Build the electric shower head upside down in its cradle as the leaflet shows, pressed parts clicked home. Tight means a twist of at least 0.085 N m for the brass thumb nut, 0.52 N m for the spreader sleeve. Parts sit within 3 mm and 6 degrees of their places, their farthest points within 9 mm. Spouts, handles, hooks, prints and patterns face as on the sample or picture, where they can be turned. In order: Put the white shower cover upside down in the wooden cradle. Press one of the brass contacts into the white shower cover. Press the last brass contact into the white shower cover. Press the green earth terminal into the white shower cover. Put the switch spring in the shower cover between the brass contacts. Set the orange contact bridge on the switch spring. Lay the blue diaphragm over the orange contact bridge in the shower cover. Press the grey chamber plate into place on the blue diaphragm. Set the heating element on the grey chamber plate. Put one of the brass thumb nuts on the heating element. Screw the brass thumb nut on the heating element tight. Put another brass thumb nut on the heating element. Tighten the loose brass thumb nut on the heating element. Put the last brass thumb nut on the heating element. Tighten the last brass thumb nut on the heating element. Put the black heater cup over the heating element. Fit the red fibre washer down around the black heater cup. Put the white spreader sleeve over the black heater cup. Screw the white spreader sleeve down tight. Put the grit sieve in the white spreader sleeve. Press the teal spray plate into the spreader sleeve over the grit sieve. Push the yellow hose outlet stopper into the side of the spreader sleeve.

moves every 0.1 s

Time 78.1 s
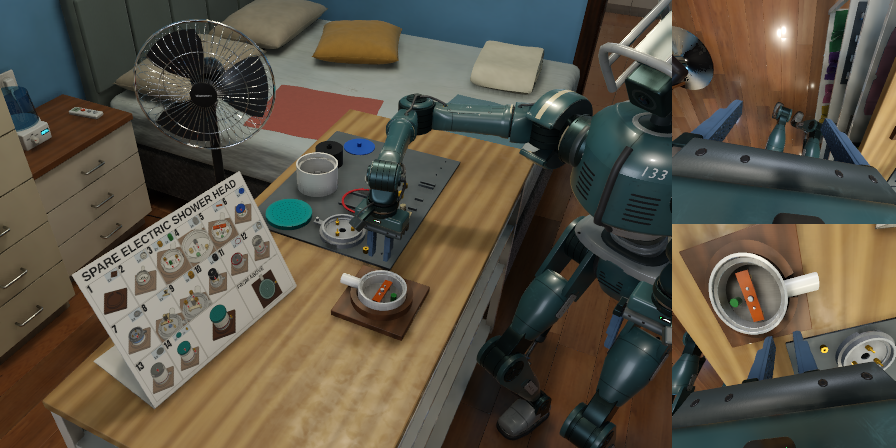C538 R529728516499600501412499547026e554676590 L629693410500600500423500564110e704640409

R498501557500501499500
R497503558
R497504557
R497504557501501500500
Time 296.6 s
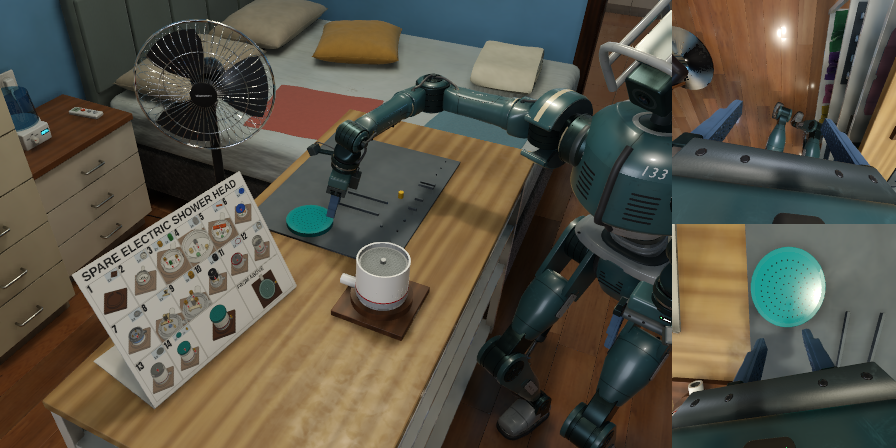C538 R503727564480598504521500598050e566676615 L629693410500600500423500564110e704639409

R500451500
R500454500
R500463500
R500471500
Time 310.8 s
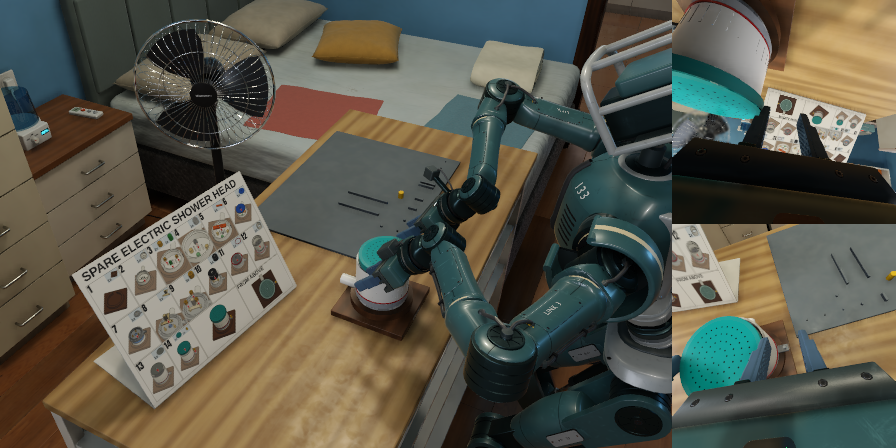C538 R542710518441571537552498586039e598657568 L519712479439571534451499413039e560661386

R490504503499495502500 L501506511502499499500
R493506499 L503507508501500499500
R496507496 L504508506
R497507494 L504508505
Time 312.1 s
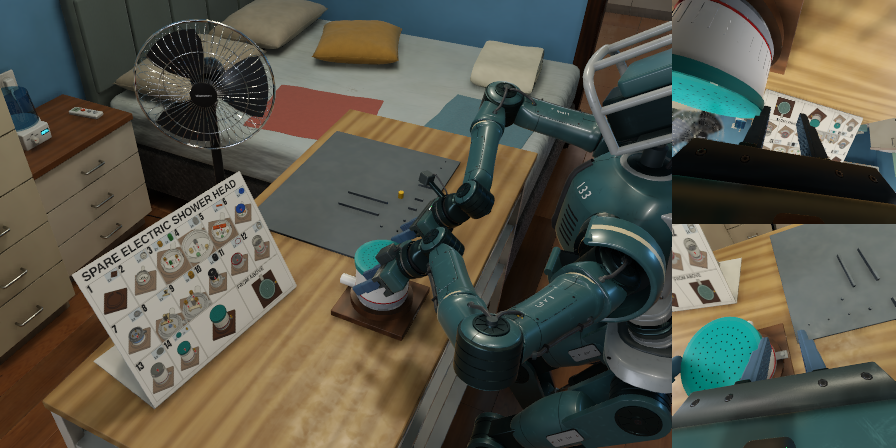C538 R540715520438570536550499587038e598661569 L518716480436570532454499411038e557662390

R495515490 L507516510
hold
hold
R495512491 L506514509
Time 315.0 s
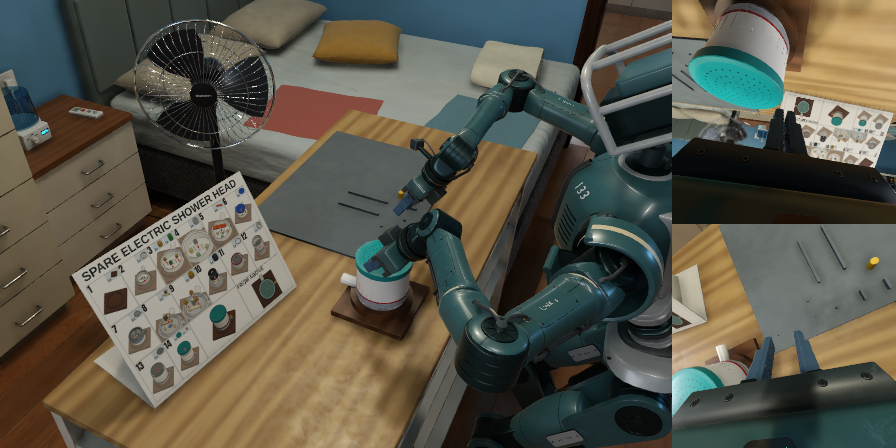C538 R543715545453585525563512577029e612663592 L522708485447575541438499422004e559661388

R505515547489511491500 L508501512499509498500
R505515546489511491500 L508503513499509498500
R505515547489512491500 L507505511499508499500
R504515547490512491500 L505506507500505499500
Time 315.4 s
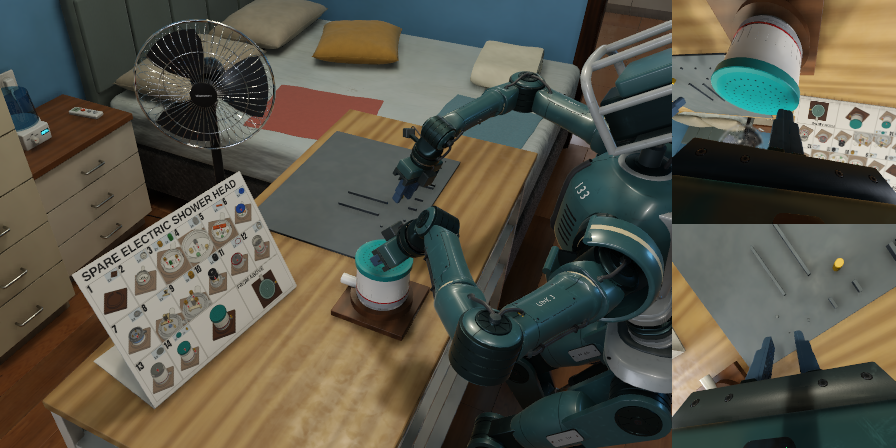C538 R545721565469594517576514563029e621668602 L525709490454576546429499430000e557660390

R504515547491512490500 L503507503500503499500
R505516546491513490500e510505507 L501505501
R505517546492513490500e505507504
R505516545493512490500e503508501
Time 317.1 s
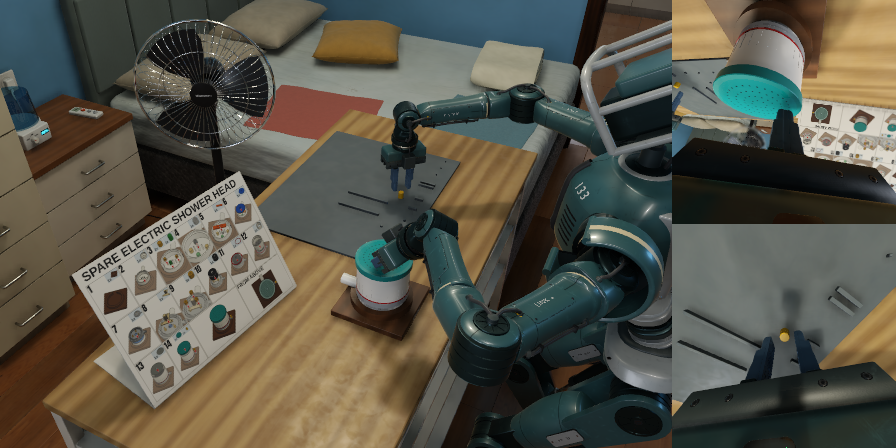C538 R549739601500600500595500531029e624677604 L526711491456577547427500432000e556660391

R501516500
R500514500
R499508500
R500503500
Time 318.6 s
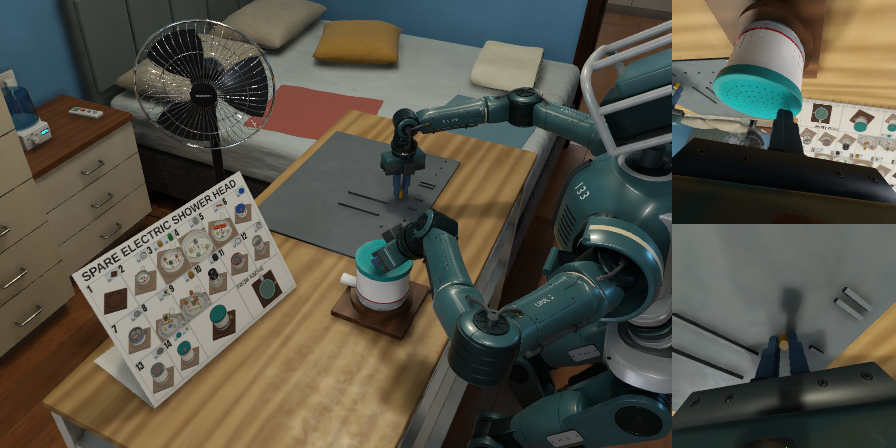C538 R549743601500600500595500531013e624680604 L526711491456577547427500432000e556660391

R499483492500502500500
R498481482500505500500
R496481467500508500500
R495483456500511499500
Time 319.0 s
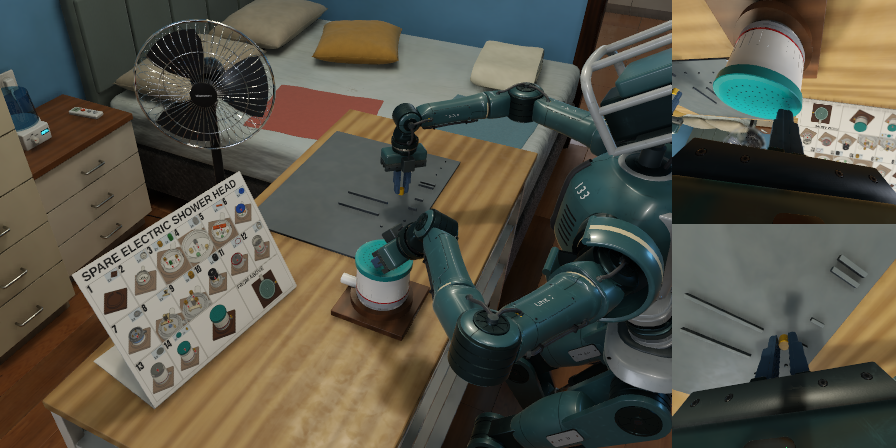C538 R548735591499600500597501523013e623676603 L526711491456577547427500432000e556660391

R494484449500512499500
R494486447500513500500
R494488447500514500500
R494489446500514500500
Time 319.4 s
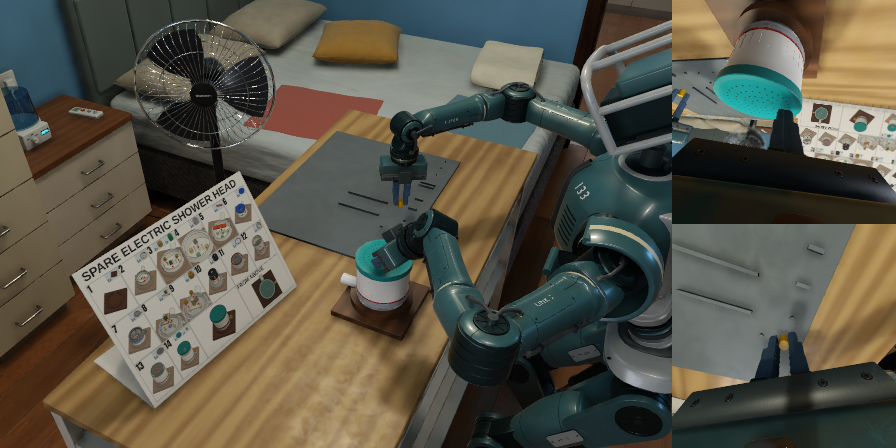C538 R545729569500600500600500503013e616673598 L526711491456577547427500432000e556660391

R494490446500514500500
R494490446499514500500
R494489446499514500500
R494489447500513500500
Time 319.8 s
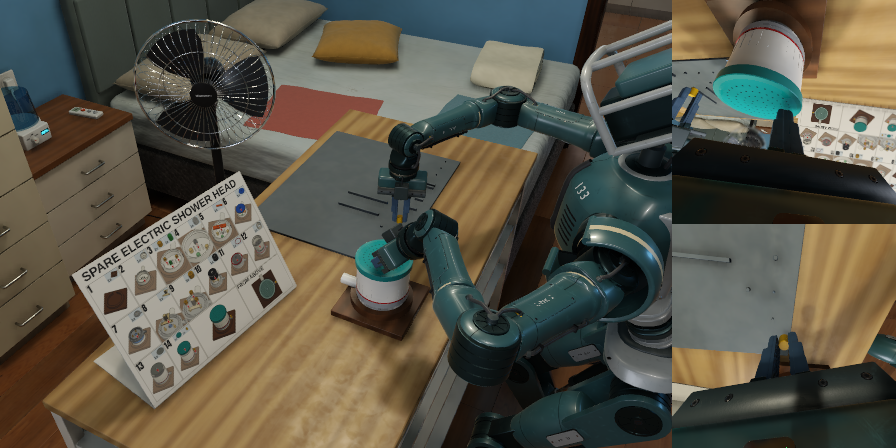C538 R543725546500600500599500483013e607671588 L526711491456577547427500432000e556660391

R493490446500513500500
R493492448499513500500
R495494452499510500500
R496497458500507500500
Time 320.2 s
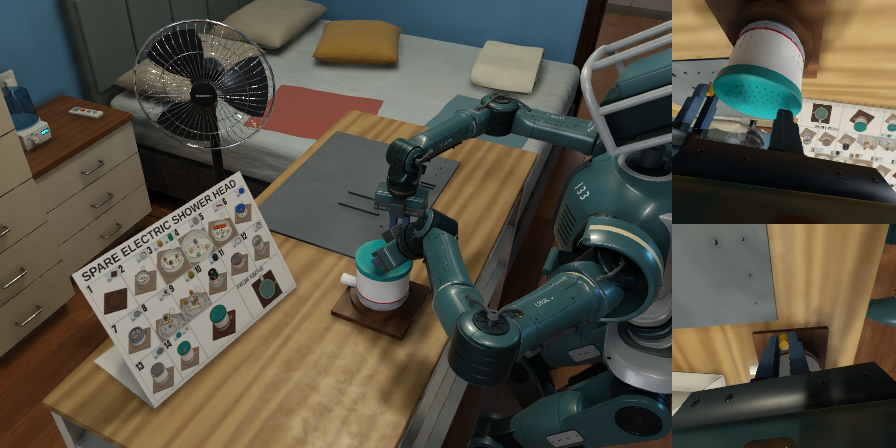C538 R541722524500600500595500467013e599669574 L526711491456577547427500432000e556660391

R496503469500503500500
R497508480
R499512491500502500500
R500513497500505500500
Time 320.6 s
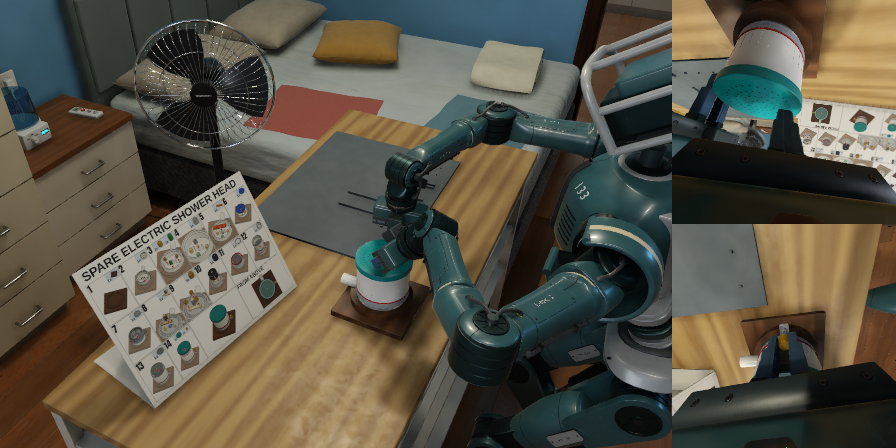C538 R540725517500600500594500465013e596671567 L526711491456577547427500432000e556660391

R500510500500506500500
R500507500500504500500
R500503500500502500500
hold
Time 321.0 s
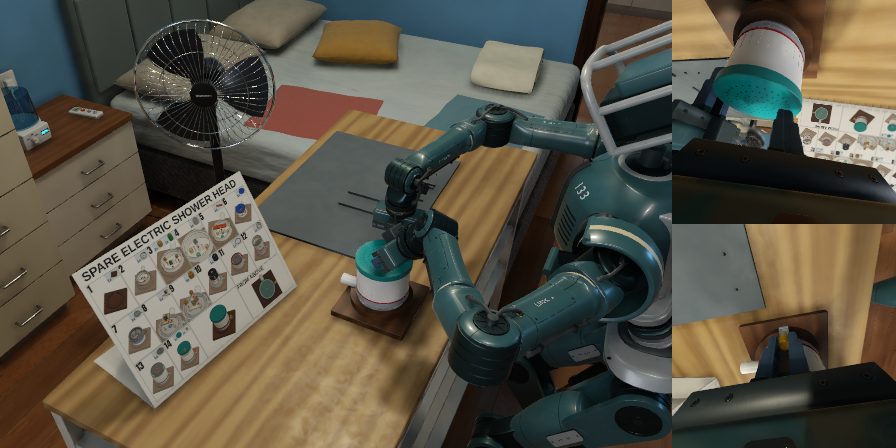C538 R540728517500600500591500459013e596672567 L526711491456577547427500432000e556660391

hold
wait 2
R500503500
R500506500
R500509500
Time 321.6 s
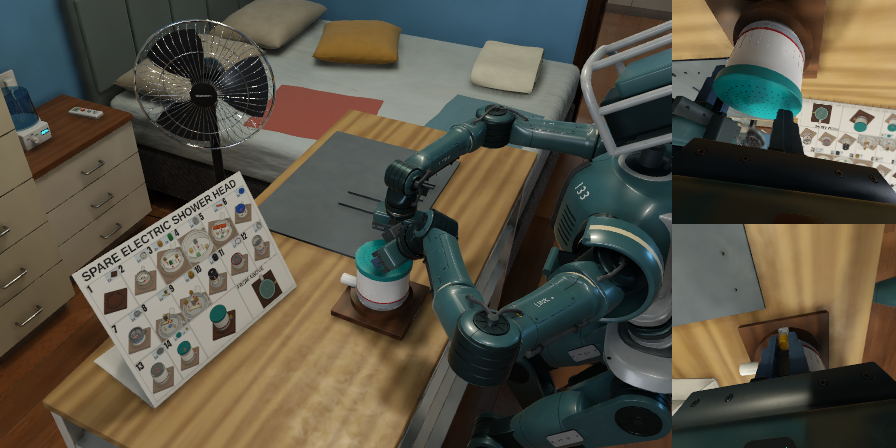C538 R540729517500600500591500459013e596673567 L526711491456577547427500432000e556660391

R500509500
R500508500
R500510500
hold
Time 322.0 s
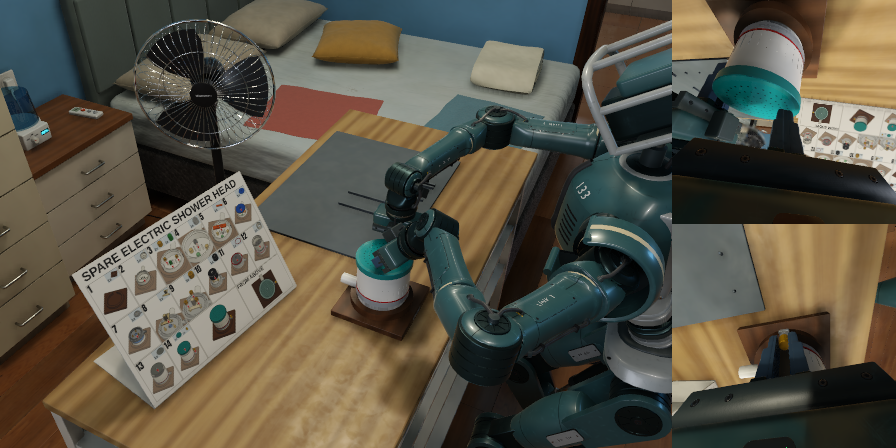C538 R540731517500600500591500459013e596674567 L526711491456577547427500432000e556660391

hold
hold
R499505499
R499502498
R500502498
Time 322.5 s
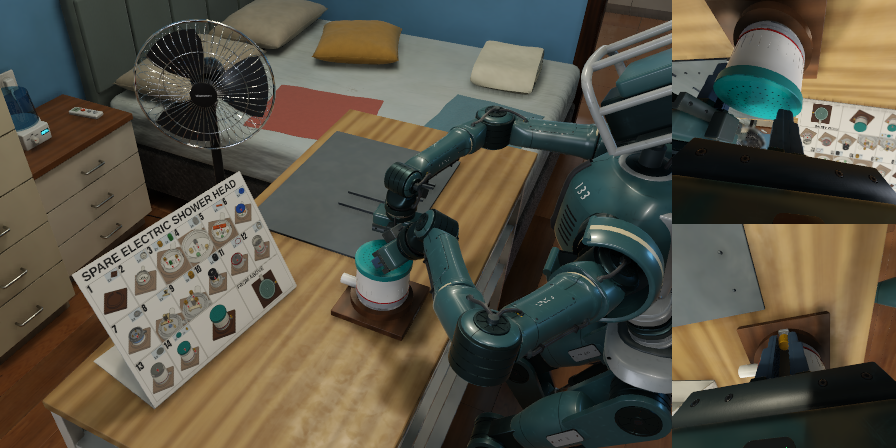C538 R540731517500600500591500459013e595674566 L526711491456577547427500432000e556660391

R501501499
R501500500
R501500501
R500500501
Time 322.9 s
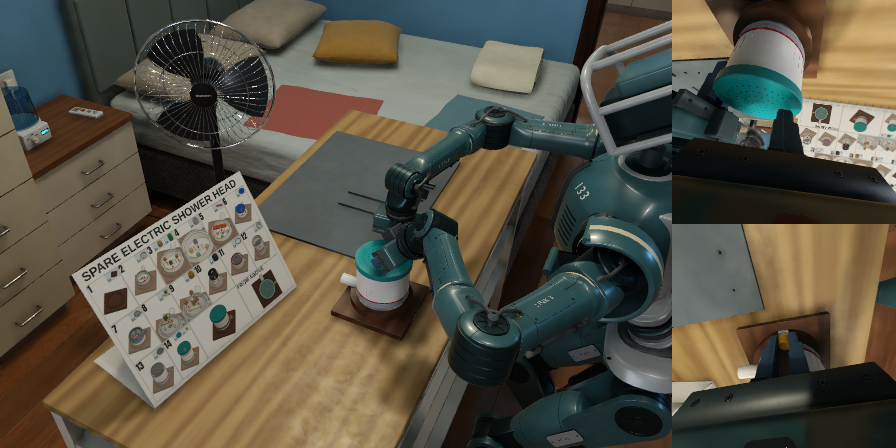C538 R540731517500600500591500459013e596674567 L526711491456577547427500432000e556660391

R499501501
hold
R498501500
R499500499
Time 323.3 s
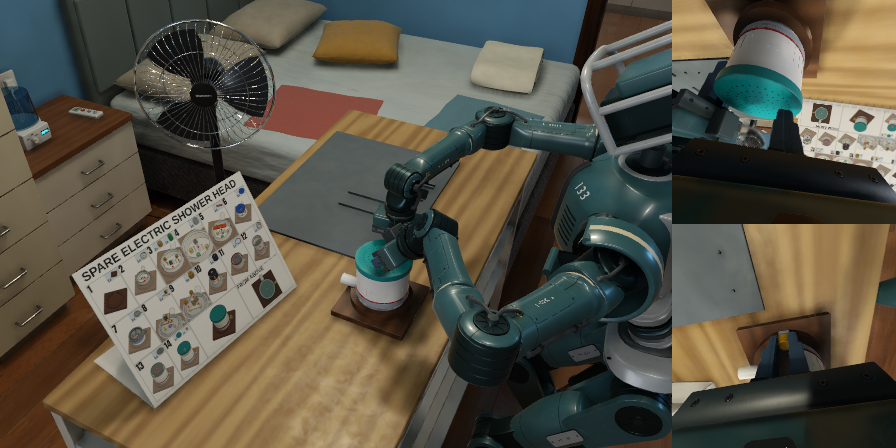C538 R540731517500600500591500459013e596674567 L526711491456577547427500432000e556660391

hold
R500501499
R501501500
R501503500
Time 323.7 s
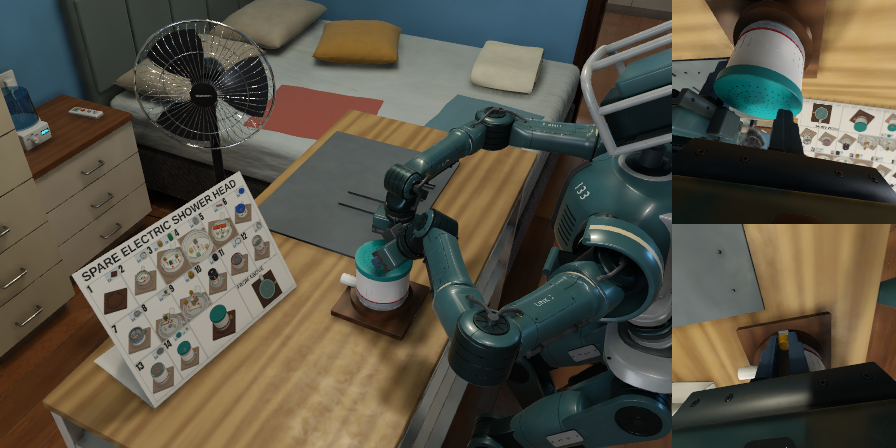C538 R540732517500600500591500459013e596674567 L526711491456577547427500432000e556660391

R500505500
hold
hold
hold
R500502500 L500504500
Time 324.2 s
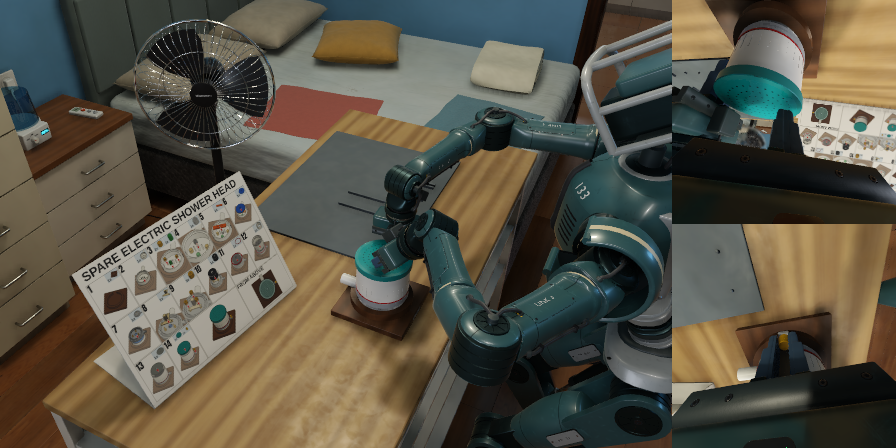C538 R540732517500600500591500459013e596674567 L526711491456577547427500432000e556660391

L500507500
R500505500 L500509501
R500509500 L500510501
R500513500 L500510500
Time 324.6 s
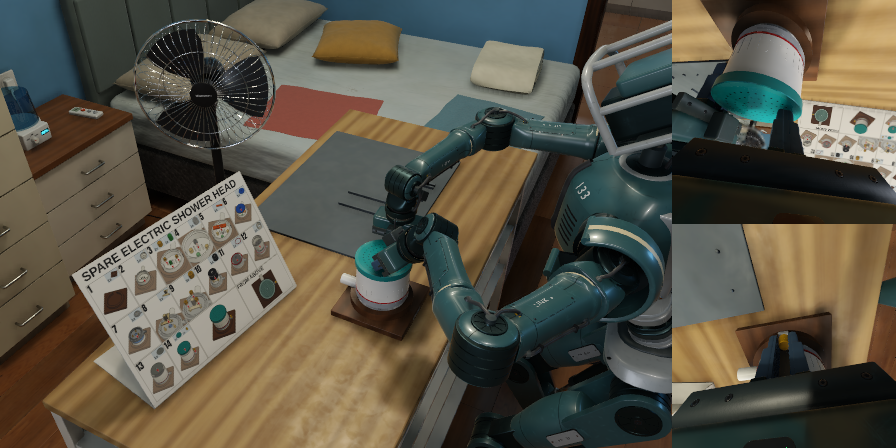C538 R540732517499600500591501459013e596675567 L526713491456576547427500432000e556661391

R500516500 L500513500499500499500
R500518500
R500521500
hold
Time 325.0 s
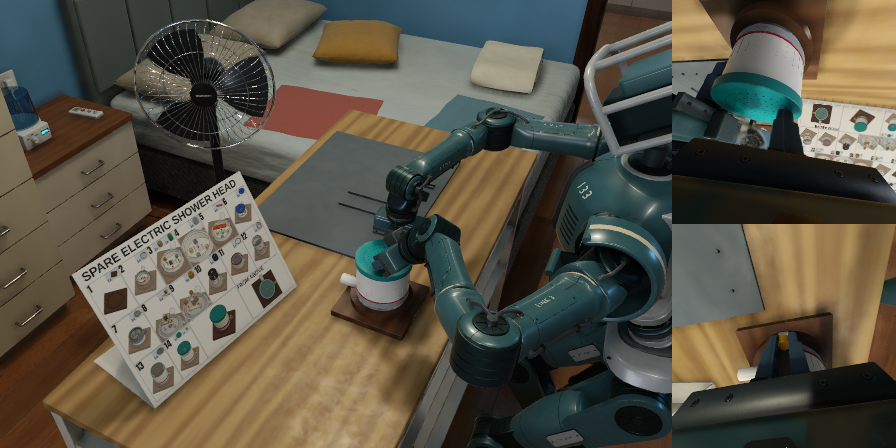C538 R540733517499600500591501459014e596675567 L526713491454575548427499432000e556662391

hold
hold
R500515500
R500511500
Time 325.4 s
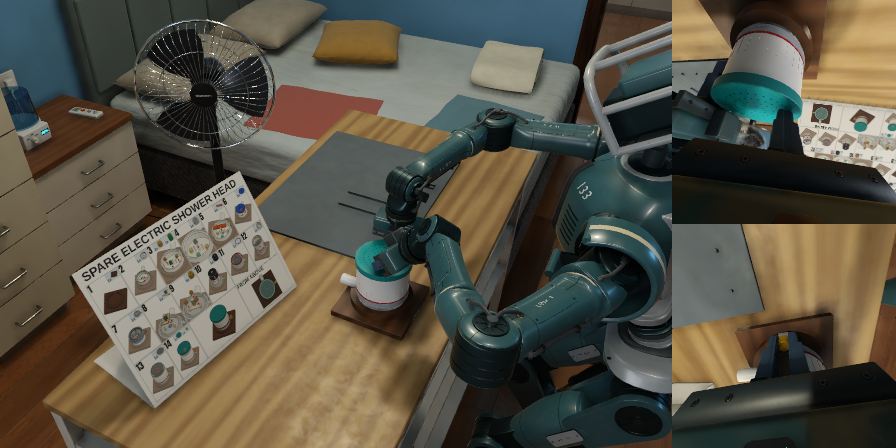C538 R540733517499600500591501459013e596675567 L526713491454575548427499432000e556662391

R500506500
R500500500
R500497500
R500495500
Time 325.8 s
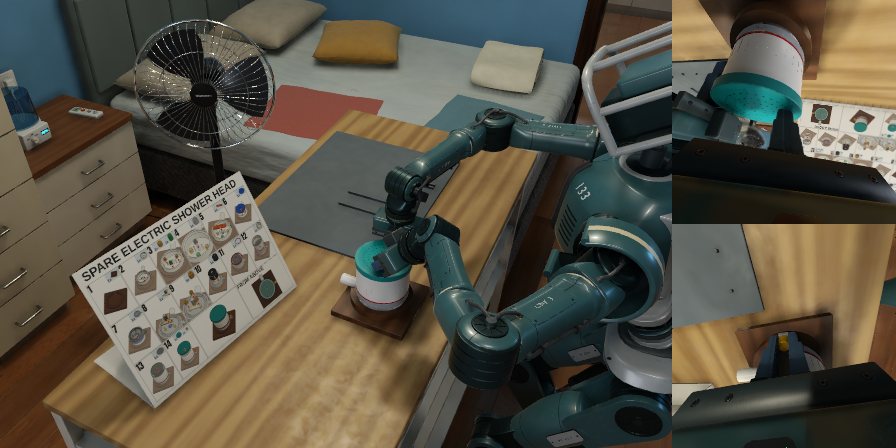C538 R540733517500600500591501459013e596675567 L526713491455575548427499432000e556662390

hold
hold
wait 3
R500499501 L500508501
R500501501 L500502500
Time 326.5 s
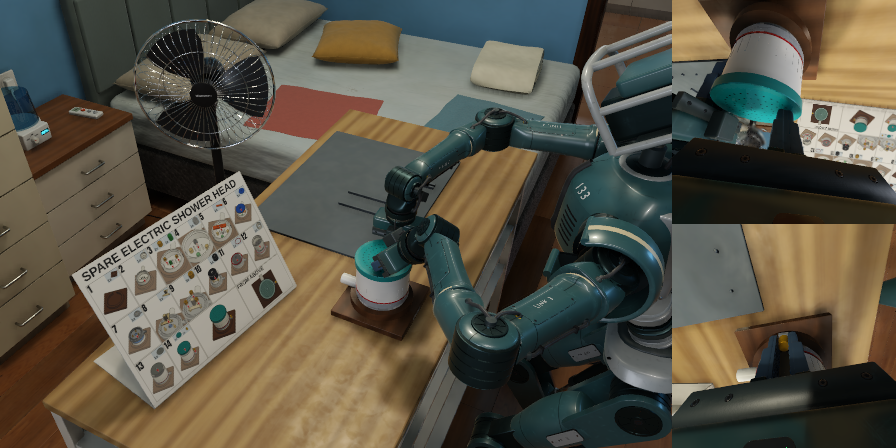C538 R540733517500600500591500459013e596675567 L526713491455576547427499432000e556662391

L499494498
R500500501500500500511 L497486494499500499540e505494496
L492480484500500500540e513499486
R500500500 L487480474500500500540e520507476
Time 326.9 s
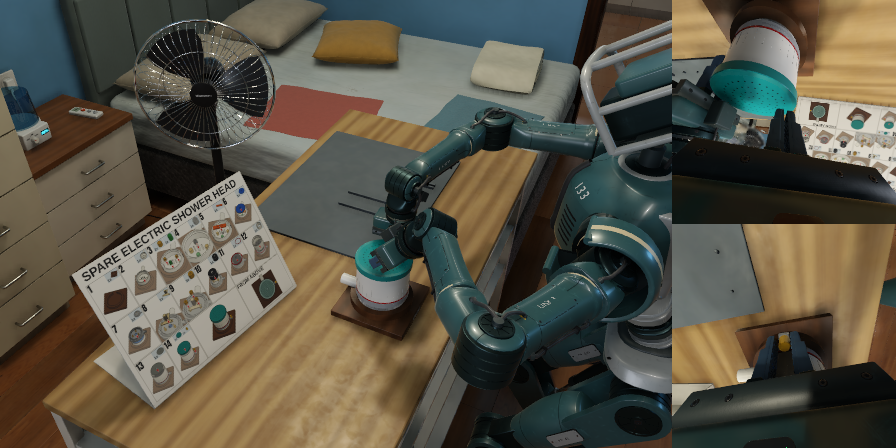C538 R540733517500600500591500459024e596675567 L525708488456577546427499432008e559661388

R500496499 L484484468500500499540
R500491500 L483487468500500500540
R502484502 L485489471500500500535
R505480503500499500536 L488492477
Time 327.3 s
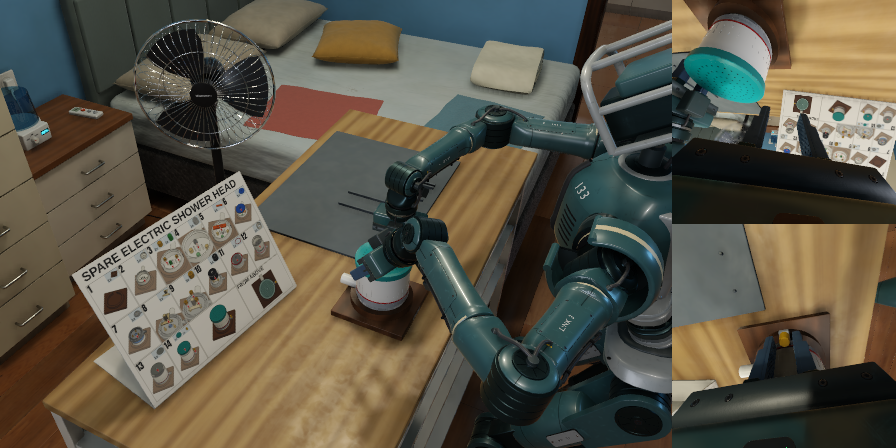C538 R540730517500600500591500459024e596673568 L519703476456577547427500432039e568666378

R512474506500497500500 L492495485
R518470509500496500500 L495497491
R525467512500495500500
R529466512500493499500
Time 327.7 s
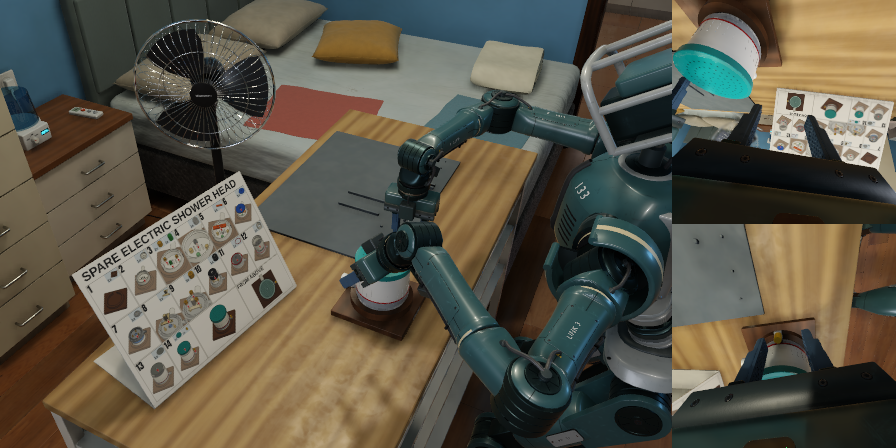C538 R547717521499600500593501464053e599666575 L515700470457577547427500432061e570668376

R528467512500493499500
R526471511500494499500
R521477509500495500500
R516482507500496500500
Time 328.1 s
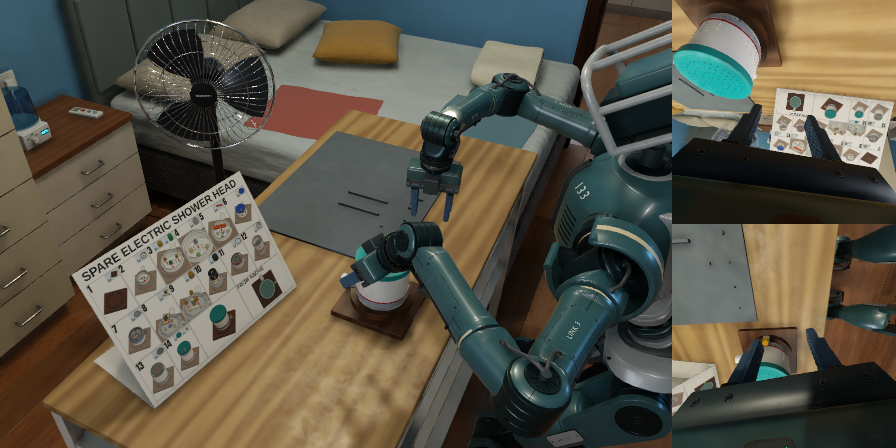C538 R558704525499600500596501473060e605660583 L516701470457577547427500432061e570668376

R511488504500497499500
R507493503
hold
hold
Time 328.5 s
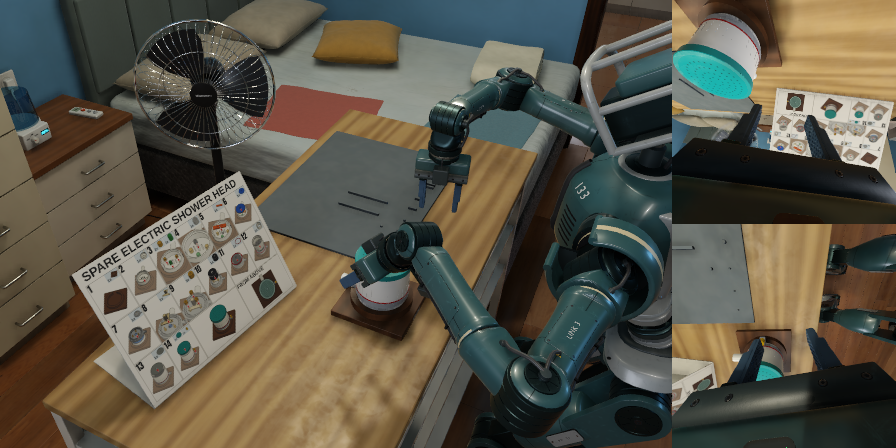C538 R561701527500600500597500475060e607659585 L516701470457577547427500432061e570668376

hold
hold
hold
R500500500
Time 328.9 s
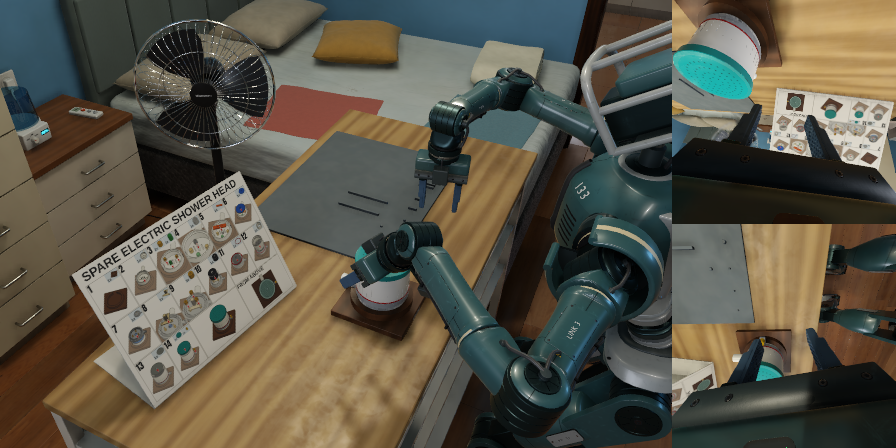C538 R561701527500600500597500475060e607659585 L516701470457577547427500432061e570668376

hold
hold
hold
hold
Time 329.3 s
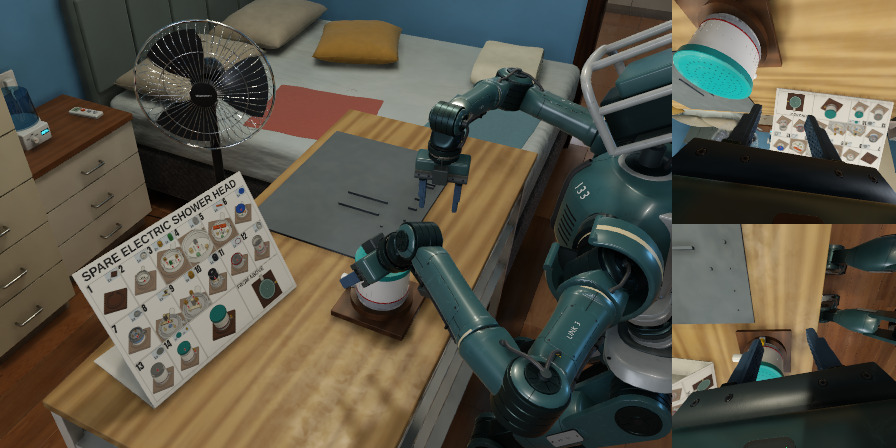C538 R561701527500600500597500475060e607659585 L516701470457577547427500432061e570668376

done
